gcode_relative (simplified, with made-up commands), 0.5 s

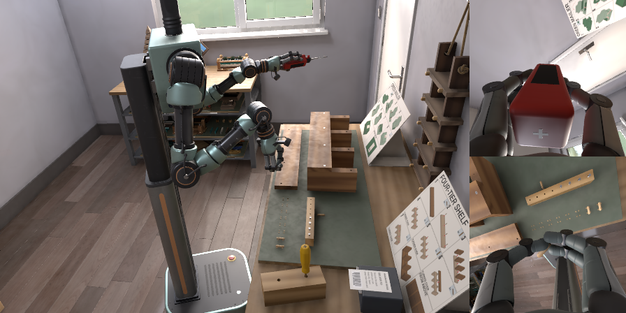R 349 -256 1046, 25 0 -97, -58 -80 -15, 0, tips 0 -8 129, 12 3 128, -12 8 130. L 590 269 1267, 100 -2 1, 2 65 -76, 35, tips 0 25 144, 12 -27 146, -12 -27 146. Base. Camera 78 -1373 1784, 9 86 -51, 98 -16 -10

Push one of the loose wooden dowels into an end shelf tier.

T1 G91 G1 X-0.2 Y1.0 Z0.3 A-0.1 B0.0 C0.0 S0.5
T2 G91 G1 X-0.3 Y1.1 Z-0.1 A0.0 B0.0 C0.0 S20.1
M100 (base) 63.4 142.6 3.5
